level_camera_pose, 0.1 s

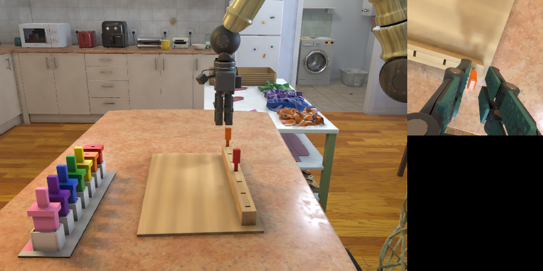R 63 315 1039, 1 100 0, -6 0 100, 23. Base. Camera 454, 0 34 94, 100 -1 0
R516579510501600500494500600023 B500500500

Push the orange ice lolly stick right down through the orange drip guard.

R516583510
